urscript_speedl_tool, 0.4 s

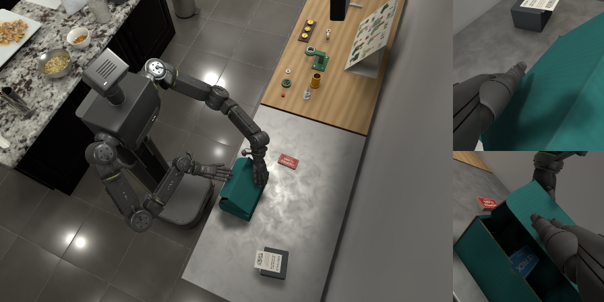R -170 1394 543, 27 96 -2, 96 -27 -9, 26, tips 46 87 62, 22 120 81, 4 131 84, -14 122 82, -33 103 71. L -5 1401 550, -52 86 -1, -55 -33 77, 23, tips 46 -87 62, 22 -117 86, 3 -129 85, -15 -122 82, -33 -104 71. Base. Camera 1549, -8 90 43, 100 9 0

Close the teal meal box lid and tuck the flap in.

speedl(in_tool([0.003, -0.013, 0.012, 0.01, 0.00, 0.00]), a=5) # right
rq_move(185) # right
set_thumb([0.000, 0.000, 0.000]) # right
set_index([0.000, 0.000, 0.000]) # right
set_middle([0.000, -0.006, 0.004]) # right
set_ring([0.000, -0.004, 0.004]) # right
set_little([0.000, 0.000, 0.000]) # right
speedl(in_tool([-0.020, -0.019, 0.033, 0.00, 0.00, 0.00]), a=5) # left
rq_move(180) # left
set_thumb([0.000, 0.000, 0.000]) # left
set_index([0.000, 0.000, 0.000]) # left
set_middle([0.000, 0.000, 0.000]) # left
set_ring([0.000, 0.000, 0.000]) # left
set_little([0.000, 0.000, 0.000]) # left
set_base([0.000, 0.000, 0.000])
